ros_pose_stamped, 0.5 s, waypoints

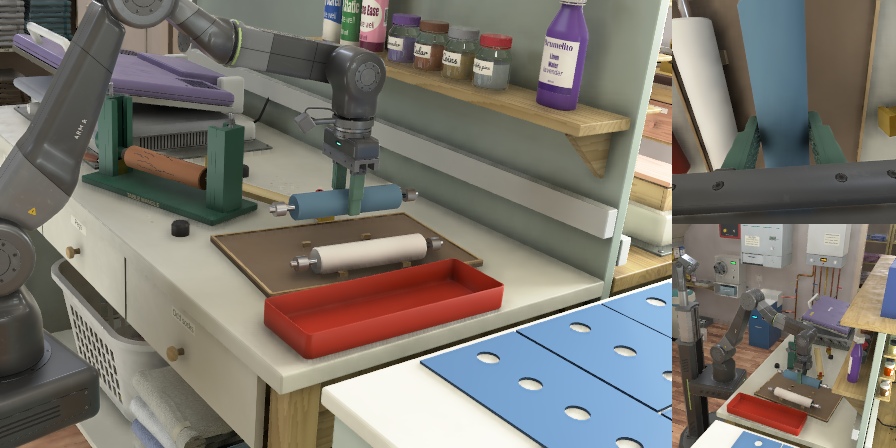R 583 -227 89, 0 0 -100, 29 96 0, 43. Camera -444 -1162 570, 69 64 -35, 70 -71 7
pose: {position: {x: 0.5828, y: -0.2270, z: 0.0887}, orientation: {x: 0.145, y: 0.989, z: 0.001, w: 0.001}}
gripper: {position: 0.0435}

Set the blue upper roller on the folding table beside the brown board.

pose: {position: {x: 0.5831, y: -0.2257, z: 0.0715}, orientation: {x: 0.146, y: 0.989, z: 0.001, w: 0.001}}
gripper: {position: 0.0332}
